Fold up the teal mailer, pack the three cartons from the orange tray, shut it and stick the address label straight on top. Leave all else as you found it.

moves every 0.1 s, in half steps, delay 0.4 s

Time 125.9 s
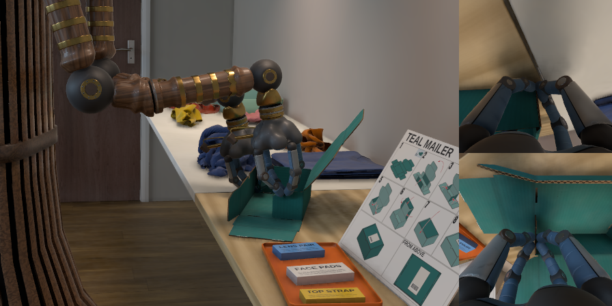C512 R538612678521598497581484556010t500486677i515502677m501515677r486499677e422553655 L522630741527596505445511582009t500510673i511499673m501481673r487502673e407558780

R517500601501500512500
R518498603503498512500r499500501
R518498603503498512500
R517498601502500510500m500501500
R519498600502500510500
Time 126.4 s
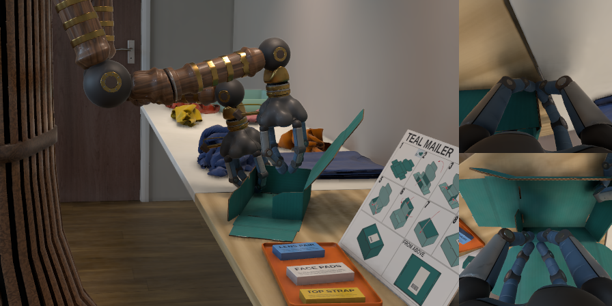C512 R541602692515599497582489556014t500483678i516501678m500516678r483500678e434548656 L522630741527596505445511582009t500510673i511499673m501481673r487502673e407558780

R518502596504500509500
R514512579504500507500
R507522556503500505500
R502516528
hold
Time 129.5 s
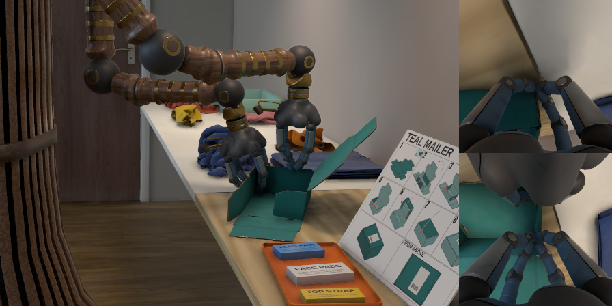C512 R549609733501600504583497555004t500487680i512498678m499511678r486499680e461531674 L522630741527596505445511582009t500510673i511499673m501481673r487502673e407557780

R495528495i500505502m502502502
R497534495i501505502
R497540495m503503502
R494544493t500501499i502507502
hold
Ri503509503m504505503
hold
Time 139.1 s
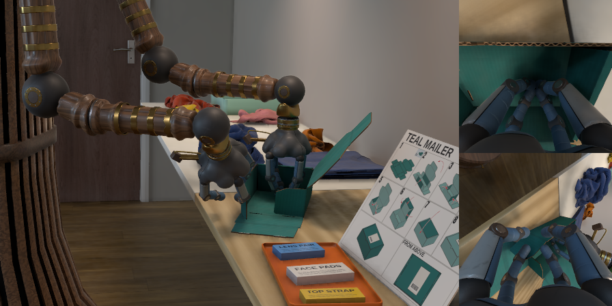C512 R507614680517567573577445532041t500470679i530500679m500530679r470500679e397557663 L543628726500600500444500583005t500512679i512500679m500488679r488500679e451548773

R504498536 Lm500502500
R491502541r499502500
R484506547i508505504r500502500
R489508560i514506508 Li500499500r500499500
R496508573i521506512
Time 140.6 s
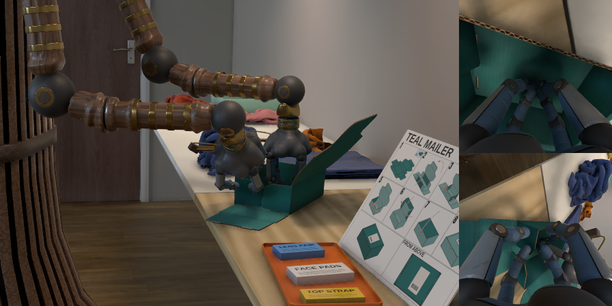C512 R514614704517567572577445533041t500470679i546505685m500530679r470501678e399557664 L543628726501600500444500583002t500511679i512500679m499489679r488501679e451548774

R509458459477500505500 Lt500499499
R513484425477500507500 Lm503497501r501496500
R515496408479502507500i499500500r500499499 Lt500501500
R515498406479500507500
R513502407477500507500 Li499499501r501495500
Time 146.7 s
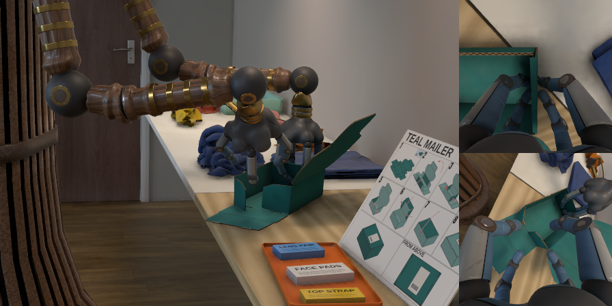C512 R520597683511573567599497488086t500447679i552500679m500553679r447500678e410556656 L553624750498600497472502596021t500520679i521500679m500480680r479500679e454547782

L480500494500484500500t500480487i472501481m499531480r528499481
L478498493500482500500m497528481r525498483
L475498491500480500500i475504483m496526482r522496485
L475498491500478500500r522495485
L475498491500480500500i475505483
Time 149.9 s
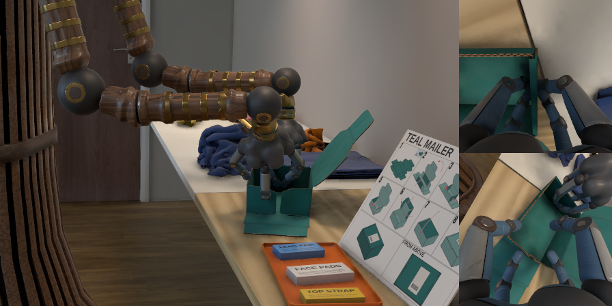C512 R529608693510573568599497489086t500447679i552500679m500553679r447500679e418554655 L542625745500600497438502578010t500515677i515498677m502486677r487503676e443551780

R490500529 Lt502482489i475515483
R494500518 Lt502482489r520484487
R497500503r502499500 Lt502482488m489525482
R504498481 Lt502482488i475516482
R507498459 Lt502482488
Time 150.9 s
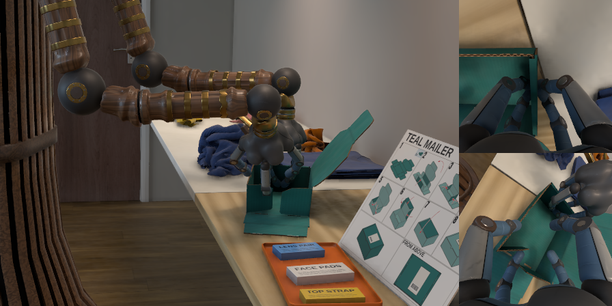C512 R529608699510573568599497489086t500447679i552500679m500553679r448501679e418554656 L542625745500600497438502578010t500515677i515499677m502486677r487502676e443551780

R496496499500498500500 Lt502482488
R499500502 Lt502482488
Lt502482488
Lt502482488
Lt502482488m487525482
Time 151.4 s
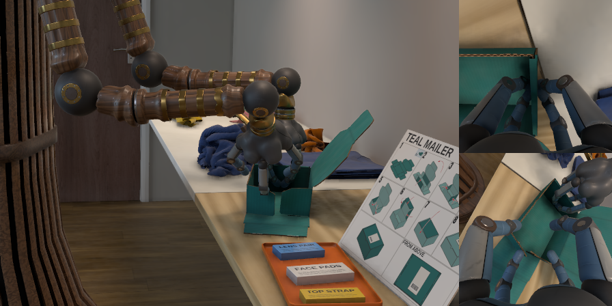C512 R527605689510573568599496488086t500447679i552500679m500553679r448500679e416554655 L542625745500600497438502578010t500515677i515499677m502486677r487502676e443551780

Lt502481488
R500500502 Lt502481488r520483486
Lt502481488
Lt502481488
Lt502481488m486525482
Lt502481488
R501504504 Lt503481488
R504514507 Lt503481488
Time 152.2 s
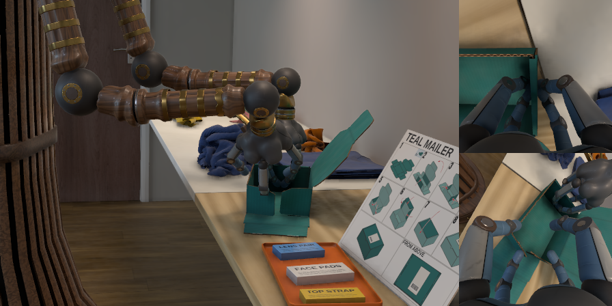C512 R527605689510573568599497489086t500447679i552500679m500553679r447500679e416554655 L542625745500600497438502578010t500515676i515499677m502486677r487502676e443551780

R505518513 Lt503481488
R510512524 Lt503481488
R512504532 Lt503481488
R508500533 Lt503481488m485525482
R500500535 Lt503481488
R496500536 Lt503481488
R492498535 Lt503481488
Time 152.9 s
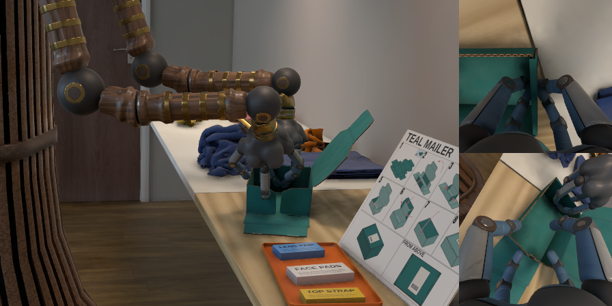C512 R528608693510573568599497489086t500447679i552500679m500553679r447500679e418554655 L542625745500600497438502578010t500516676i515499677m502486677r487502676e443551780

R487498534 Lt503481488
R483498533 Lt503481488
R480500529 Lt503481488
R482500521 Lt503481488m484525482
Lt503481488
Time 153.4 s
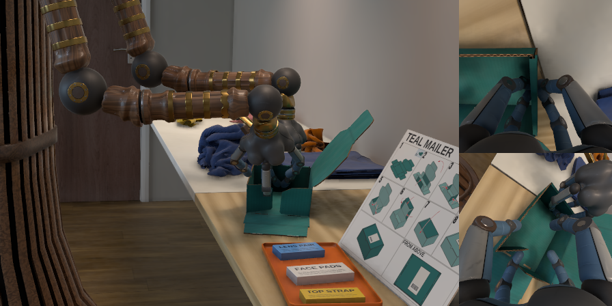C512 R529608702510573568599497489086t500447679i552500679m500553679r447500679e418554657 L542625745500600497438502578010t500516676i515499677m502486677r487502676e443551780

R504500493r501499499 Lt503481488
R520500471 Lt503481488
R524498453r501499500 Lt503481488
R516496445 Lt503481488
R501492444 Lt503481488
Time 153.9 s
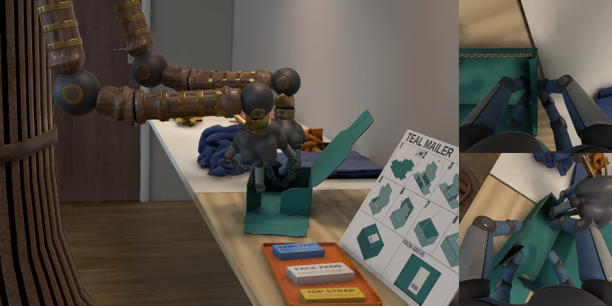C512 R525608708510573568599496489086t500447679i552500679m500553679r447501679e414555659 L542625745500600497438502578010t500515676i515499677m502486677r487502676e443551780

R491484445 Lt503481488
R488486460 Lt503481488
R492494483 Lt503481488
Lt503481488
Rr499500500 Lt503481487
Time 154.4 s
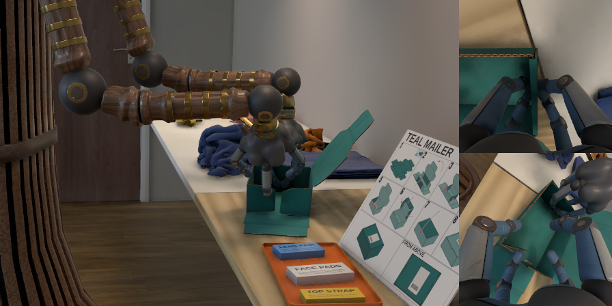C512 R529607696510573568599496489086t500447679i552500679m500553679r448500679e418554656 L542625745500600497438502578010t500516676i515499677m502486677r487502676e442551780

Lt503481487
R502500489495496497500t500505500i495500500m500495500r505500500 Lt503481487
R503504469488486493500t500511500i489500500m500489500r511500500 Lt503481488
R506506454483480490500t500511500i488500500m500489500r512500500e524492478 Lt503481488
R507506449481480490500t500512500i488500500m500488500r512500500 Lt504481488
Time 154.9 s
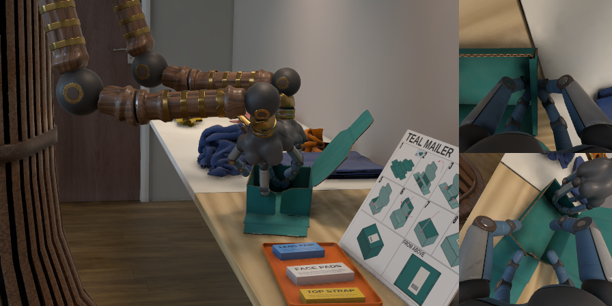C512 R527606690510573568599496489086t500447679i552500679m500553679r448500679e417554655 L542625745500600497438502578010t500516676i515499677m502486677r487502676e443551780

R505508450479480490500t500511500i488500500m500488500r512500500 Lt504481487
R506508454479478490500t500510500i489500500m500488500r511500500 Lt504480487
R506508454481478490500t500505498i491500497m500492497r509500497 Lt504480487
R505508452481478490500t500501500i498500500m500499500r502500500 Lt504480487
R505512452479478490500t500502500i496500499m500496499r504500499 Lt504480487
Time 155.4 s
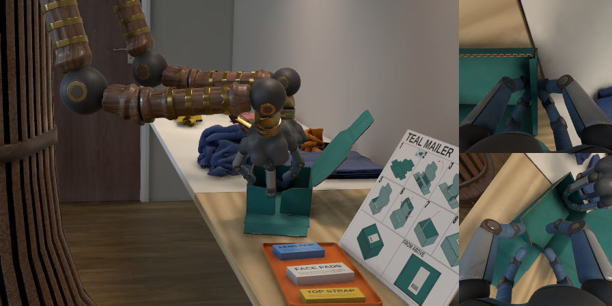C512 R528607681507579560599489503062t500460679i541500679m500541679r459500679e420553652 L542625745500600497438502578010t500516676i514499677m502486677r487502676e443551780

R504516454479478490500t500510496i486500494m500486494r514500494 Lt504480487
R503520458479478490500t500499500i501500500m500501500r500501500 Lt504480487
R505524458480478492500t500505498i492500497m500493497r508500497 Lt504480487
R505530458480478492500t500496503i507500504m500507504r493500504 Lt504480487
R503534460480478492500t500501500i498500500m500498500r502500500 Lt504480487
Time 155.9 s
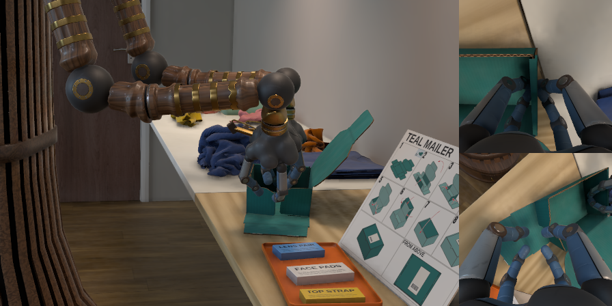C512 R530611667504589546595482527043t500469678i530500678m500531678r470500678e424551648 L542625745500600497438502578010t500515676i514499677m502486677r487502676e442551780

R501538461480478494500t500497502i506500503m500505503r494500503 Lt504480487
R502538463480478494500t500498501 Lt504480487
R501528471485484495500 Lt504480487
R501510487 Lt504480487
R498500499498498499500r499500500 Lt504480487
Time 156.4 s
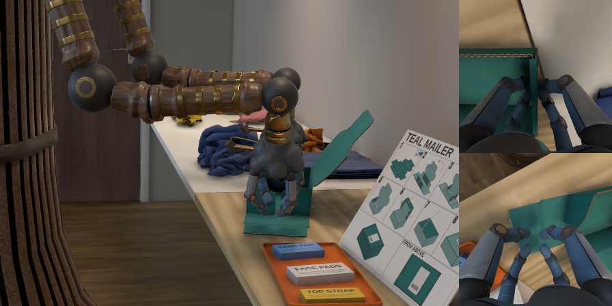C512 R531619654502596529585483550035t500472678i526500677m500526677r474500677e426550646 L542625745500600497438502578010t500515676i514499677m502486677r487502676e442551780

Ri501500500 Lt504480487
Lt504480487
R489494515508500500500 Lt504480487
R471484535520500497500 Lt504480487
R458478551530500495500 Lt504480487
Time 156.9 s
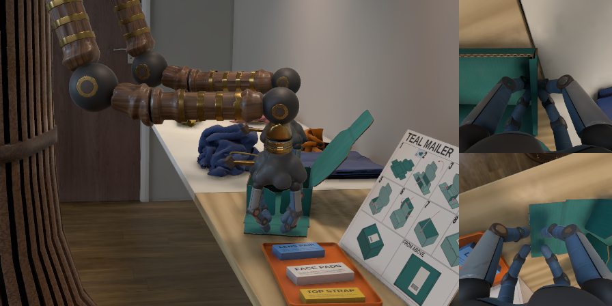C512 R531625647502598519578486561039t500470679i529500679m500529679r471500679e426550645 L542625745500600497438502578010t500515676i514499677m502486677r487502676e442551780

R454476556534500494500 Lt504480487
R455476556534500494500 Lt504480487
R458476557534498494500 Lt504480487
R465480562534498496500 Lt504480487
R475484568534500496500 Lt504480487
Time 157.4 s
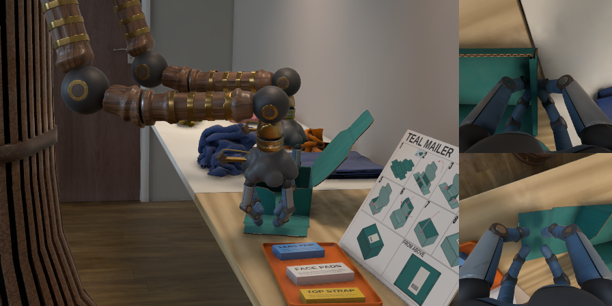C512 R526622654504595532577476559040t500470679i530500679m500529679r471500679e420552648 L542625745500600497438502578010t500515676i514499677m502486677r487502676e442551780

R486490573534500496500 Lt504480487
R496494581534498496500 Lt504480487
R501496576526498498500 Lt504480487
R502498563514500499500 Lt504480487
R502500553 Lt504480487
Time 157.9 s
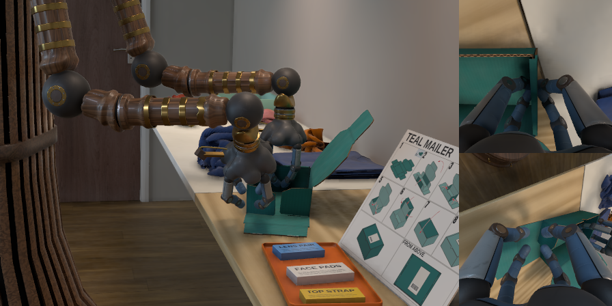C512 R516616672509580560575455548040t500470679i530500679m500529679r471500679e408556655 L542625745500600497438502578010t500515676i514499677m502486677r487502676e443551780

R502500551 Lt504480487
R497500550 Lt504480487
R493500549 Lt504480487
R487500542 Lt504480487
R484500530 Lt504480487
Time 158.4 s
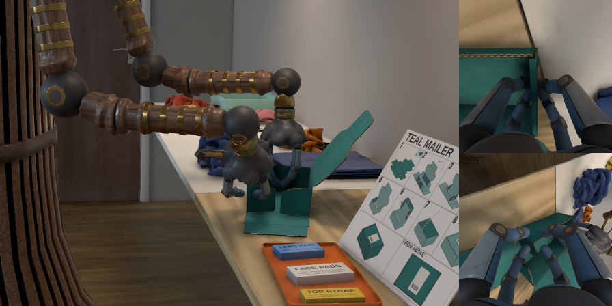C512 R517614691510567573574445539040t500470679i530500679m500529679r470500679e407556657 L542625745500600497438502578010t500515676i514499677m502486677r487502676e443551780

R488498517 Lt504480487
R494498508 Lt504480487
R501500496r502500500 Lt504480487
R510500479 Lt504480487
R513500458r503499499 Lt504480487
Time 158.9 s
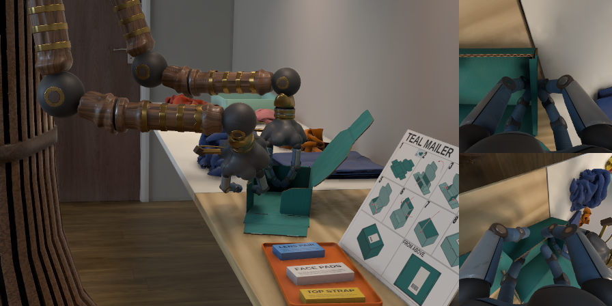C512 R515615703511567573574445540040t500470679i530500679m500529679r469500679e404557661 L542625745500600497438502578010t500515676i514499677m502486677r487502676e443551780

R510498438 Lt504480487
R504500421492500502500 Lt504480487
R499500410480500503500 Lt504480487
R506504410472500502500r499500500 Lt504480487
R520510417466500504500 Lt504480487
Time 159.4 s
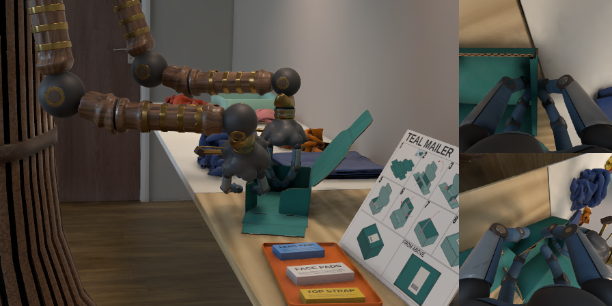C512 R516615699511567574574445539040t500470679i530500679m500529679r470501679e406556659 L542625745500600497438502578010t500515676i514499677m502486677r487502676e443551780

R529516423464500506500 Lt504480487
R533522429463500507500e544488467 Lt504480487
R536524434463500507500m495498499 Lt504480487
R535522432464502506500 Lt504480487
R536520434464502504500m500499500 Lt504480487
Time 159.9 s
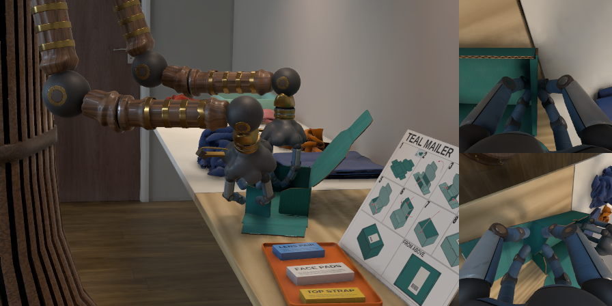C512 R518616675509579560575455549041t500470679i530500679m505531679r471500678e410555655 L542625745500600497438503578010t500515676i514499677m502486677r487502676e443551780

R536520434464502504500 Lt504480487
R527514450472500504500 Lt504480487
R511504479486500501500m501500500 Lt504480487
Lt504480487
R499498502 Lt504480487
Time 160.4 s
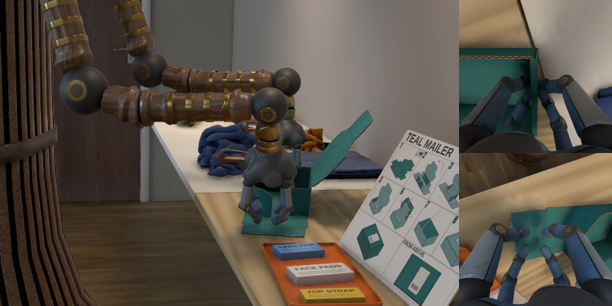C512 R528623654504595531577478559040t500470679i530500679m499530678r470500679e422552647 L542625745500600497438502578010t500516676i514499677m502486677r487502676e443551780

Lt504480487
R489494513508500498500 Lt504480487
R470482532521500495500 Lt504480487
R457474545530500495500 Lt504480487
R454472550534500494500 Lt504480487
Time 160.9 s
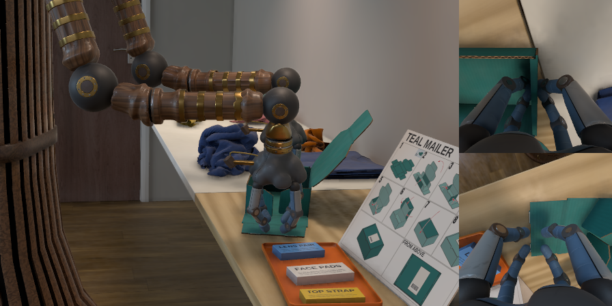C512 R531625647502598519578487561040t500470679i530500679m500529679r470500679e426550645 L542625745500600497438502578010t500515676i514499677m502486677r487502676e442551780

R455472552534500494500 Lt504480487
R456472549534500494500 Lt504480487
R461476554536500494500 Lt504480487
R470482565536498496500 Lt504480487
R481490576534498496500 Lt504480487
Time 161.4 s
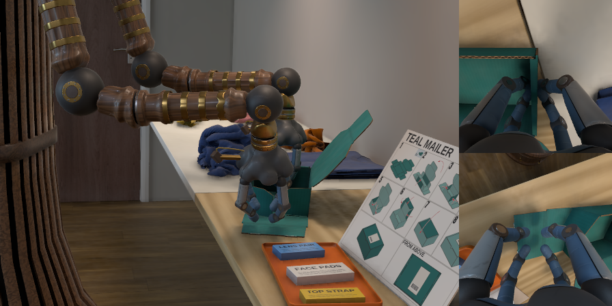C512 R524620657506592538577472557040t500470679i530500679m500529679r470500679e417553649 L542625745500600497438502578010t500515676i514499677m502486677r487502676e442551780

R494500588534498496500 Lt504480487
R502504586526498498500 Lt504480487
R506502570512500499500 Lt504480487
R506500560 Lt504480487
R501500557 Lt504480487
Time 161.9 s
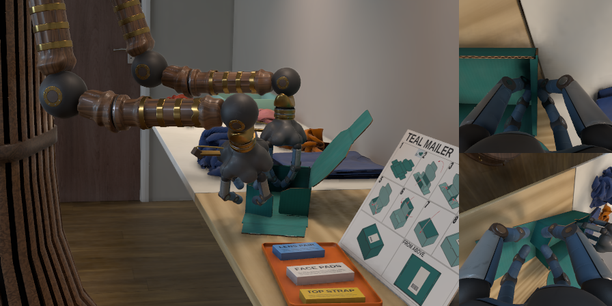C512 R515614675511576565575451545040t500470679i530500679m500529679r470500679e407556656 L542625745500600497438502578010t500515676i514499677m502486677r487502676e443551780

R496500554 Lt504480487
R493500551 Lt504480487
R489500542r501501500 Lt504480487
R484500530 Lt504480487
R486498518 Lt504480487
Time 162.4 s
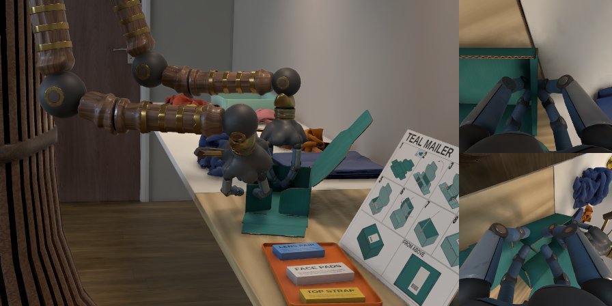C512 R516614694511567573574445539040t500470679i530500679m500529679r470499679e406556658 L542625745500600497438502578010t500515676i514499677m502486677r487502676e443551780

Rr502499500 Lt504480487
R501500496r503499499 Lt504480487
R512498483r504499499 Lt504480487
R514494462r504499499 Lt504480487
R508490439r503499499 Lt504480487
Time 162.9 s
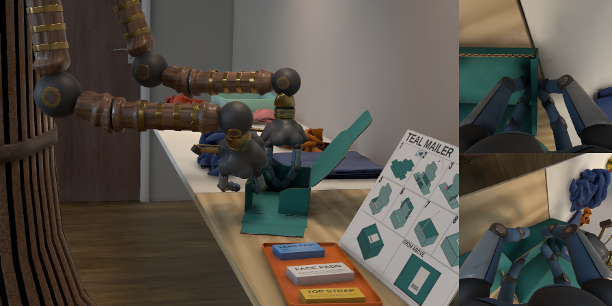C512 R514614704512567573574445539040t500470679i530500679m500529679r468501679e402557662 L542625745500600497438502578010t500516676i514499677m502486677r487502676e443551780

R504484427r502498499 Lt504480487
R497480427498500500500r501499500 Lt504480487
R495484427488500503500r499500500 Lt504480487
R497494427476500504500 Lt504480487
R504508429470500503500 Lt504480487
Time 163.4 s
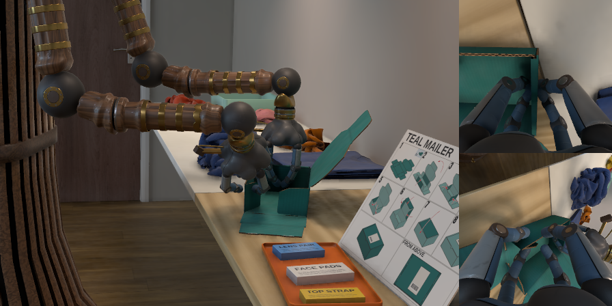C512 R516613696512567573574445539040t500470679i530500679m500529679r471501679e405556659 L542625745500600497438502579010t500516676i515499677m502486677r487502676e443551780

R516516435468500503500r499500500 Lt504480487
R527522438466500506500 Lt504480487
R533528441466500506500 Lt504480487
R536530444466500506500 Lt504480487
R535530447464502506500e544486469 Lt504480487
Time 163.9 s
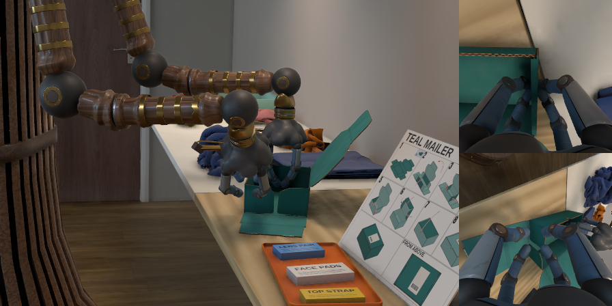C512 R516611675511577563575452546040t500470679i530500679m500529679r471500678e407556656 L542625745500600497438502579010t500516676i514499677m502486677r487502676e443551780

R536530444464502506500e545484471 Lt504480487
R536532442466502506500 Lt504480487
R527522459474500504500 Lt504480487
R512508483 Lt504480487
Lt504480487
